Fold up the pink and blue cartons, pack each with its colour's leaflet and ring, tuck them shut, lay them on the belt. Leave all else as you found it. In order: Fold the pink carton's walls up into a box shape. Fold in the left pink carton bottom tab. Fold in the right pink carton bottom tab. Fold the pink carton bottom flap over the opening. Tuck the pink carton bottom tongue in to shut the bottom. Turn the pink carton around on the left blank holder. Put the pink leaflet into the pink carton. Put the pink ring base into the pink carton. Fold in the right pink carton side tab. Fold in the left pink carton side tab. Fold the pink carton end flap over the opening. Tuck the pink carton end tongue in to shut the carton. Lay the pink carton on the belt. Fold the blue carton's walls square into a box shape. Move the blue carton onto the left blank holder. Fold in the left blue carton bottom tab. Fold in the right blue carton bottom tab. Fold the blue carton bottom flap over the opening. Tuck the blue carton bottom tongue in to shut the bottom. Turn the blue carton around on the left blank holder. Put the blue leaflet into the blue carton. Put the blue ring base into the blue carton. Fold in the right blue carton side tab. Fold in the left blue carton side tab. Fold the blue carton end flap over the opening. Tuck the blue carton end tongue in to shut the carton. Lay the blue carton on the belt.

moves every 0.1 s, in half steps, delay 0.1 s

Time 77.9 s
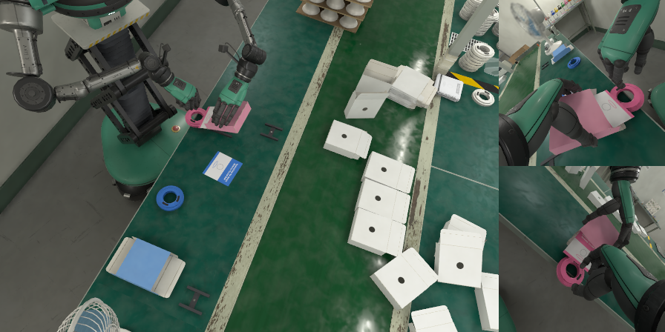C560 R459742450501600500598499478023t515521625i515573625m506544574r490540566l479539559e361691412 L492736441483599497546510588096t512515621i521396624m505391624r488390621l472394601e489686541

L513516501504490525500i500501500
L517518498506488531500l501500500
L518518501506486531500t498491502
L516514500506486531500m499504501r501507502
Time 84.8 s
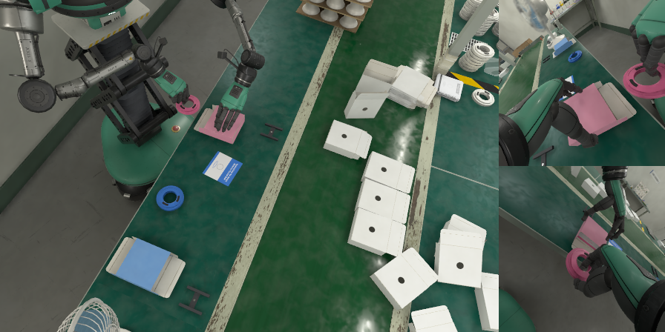C560 R451746459500600500592500461007t515532624i516563625m507545562r490543556l478541550e358699419 L493744442486599497543509590096t516511621i521401626m504387620r488395622l472396602e487690542

L495532504t499504501m500502503
L499526506t500502501m500503503r500499500
L499522506m500505503l500501500
Lt500497501i501505502m500503500
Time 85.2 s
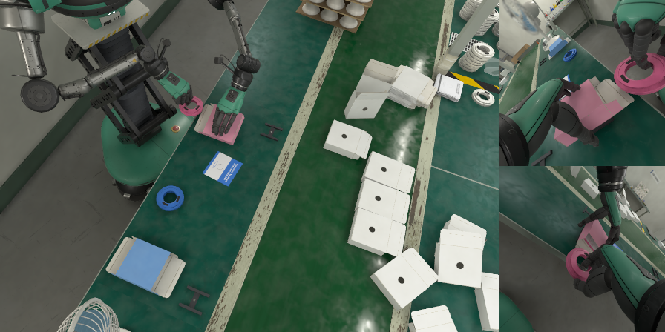C560 R453746458500600500592500461007t515532624i516563625m507545562r490543556l478541550e359699419 L492748441491599494546510588096t515514623i520391623m504388623r487392621l472396602e486691542

Lt500492502i501508503m500505501
L501500498500500500500t500487503i501510504m500506501
Lt500487503i501511504
Lt500487502i501512503m500507502r500508500l499501501
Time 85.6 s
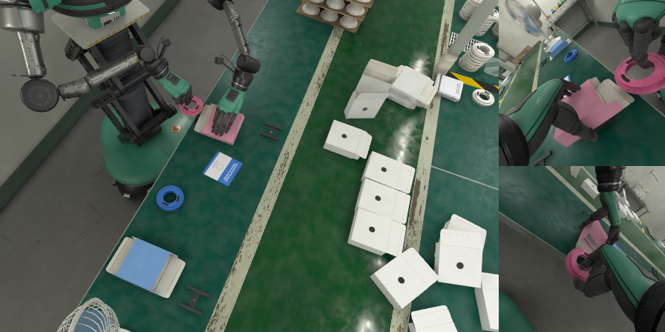C560 R453746458500600500592500461007t515532624i516563625m507545562r490543556l478541550e359699419 L492748441490599492546512588096t515506625i520393624m504390623r488393622l473399604e486692543

Lt500488502i500511503
Li500510503m500505502l499501501
Lt500491502i500507502m500502501r500500499l500499500
Lt498502499i500494498m500496498r500492497l500493496
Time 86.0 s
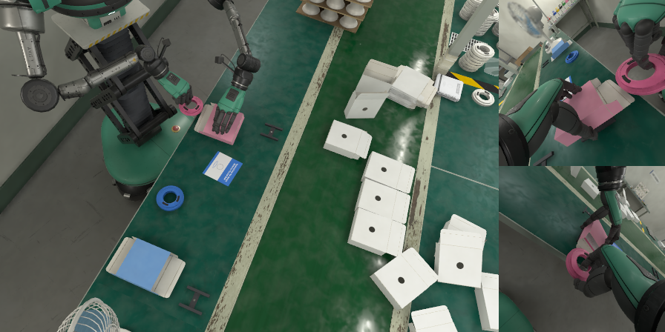C560 R453746458500600500592500461007t515532624i516563625m507545562r490543556l478541550e359699419 L492748440490599491546512588095t516505625i521397625m504394625r488400621l472400605e486692543

Lt499513494i500488493m500490494r500485495l500487491
Lt500519491i500486492m500488493r500484494
Lt498516492i500488492m500490495r500489495
Li500494496m500495498l500496497
